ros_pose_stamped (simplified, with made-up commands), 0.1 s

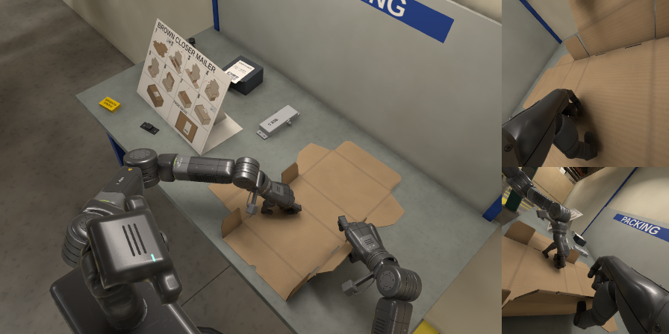R 531 -111 133, 18 41 -89, 34 82 45, 30, tips 15 15 108, 16 77 108, 6 44 75, -10 40 67, -21 39 60. L 520 108 -1, 1 0 -100, -73 68 -1, 28, tips 16 -17 106, 16 -77 107, 6 -44 74, -10 -40 66, -21 -39 59. Base. Camera 20 -314 1107, 40 45 -80, 75 -66 0
right_pose: {position: {x: 0.5314, y: -0.1109, z: 0.1327}, orientation: {x: 0.191, y: 0.954, z: 0.227, w: 0.050}}
right_gripper: {position: 0.0303}
right_thumb: {thumb_x: 0.0152, thumb_y: 0.0149, thumb_z: 0.1078}
right_index: {index_x: 0.0161, index_y: 0.0766, index_z: 0.1075}
right_middle: {middle_x: 0.0063, middle_y: 0.0437, middle_z: 0.0746}
right_ring: {ring_x: -0.0098, ring_y: 0.0402, ring_z: 0.0667}
right_little: {little_x: -0.0207, little_y: 0.0394, little_z: 0.0597}
left_pose: {position: {x: 0.5197, y: 0.1082, z: -0.0011}, orientation: {x: -0.399, y: 0.917, z: -0.002, w: 0.003}}
left_gripper: {position: 0.0283}
left_thumb: {thumb_x: 0.0160, thumb_y: -0.0171, thumb_z: 0.1065}
left_index: {index_x: 0.0161, index_y: -0.0769, index_z: 0.1073}
left_middle: {middle_x: 0.0063, middle_y: -0.0439, middle_z: 0.0743}
left_ring: {ring_x: -0.0100, ring_y: -0.0400, ring_z: 0.0659}
left_little: {little_x: -0.0211, little_y: -0.0392, little_z: 0.0594}
base: {forward: 0.0000, left: 0.0000, turn_left: 0.000}

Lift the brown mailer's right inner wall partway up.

right_pose: {position: {x: 0.5328, y: -0.0900, z: 0.1407}, orientation: {x: 0.197, y: 0.957, z: 0.206, w: 0.044}}
right_gripper: {position: 0.0272}
right_thumb: {thumb_x: 0.0172, thumb_y: 0.0179, thumb_z: 0.1058}
right_index: {index_x: 0.0159, index_y: 0.0766, index_z: 0.1075}
right_middle: {middle_x: 0.0055, middle_y: 0.0438, middle_z: 0.0740}
right_ring: {ring_x: -0.0098, ring_y: 0.0402, ring_z: 0.0657}
right_little: {little_x: -0.0207, little_y: 0.0389, little_z: 0.0599}
left_pose: {position: {x: 0.5186, y: 0.1088, z: -0.0129}, orientation: {x: -0.400, y: 0.916, z: 0.000, w: -0.001}}
left_gripper: {position: 0.0303}
left_thumb: {thumb_x: 0.0178, thumb_y: -0.0160, thumb_z: 0.1066}
left_index: {index_x: 0.0151, index_y: -0.0795, index_z: 0.1084}
left_middle: {middle_x: 0.0064, middle_y: -0.0439, middle_z: 0.0744}
left_ring: {ring_x: -0.0101, ring_y: -0.0400, ring_z: 0.0653}
left_little: {little_x: -0.0216, little_y: -0.0392, little_z: 0.0595}
base: {forward: 0.0001, left: 0.0001, turn_left: 0.000}
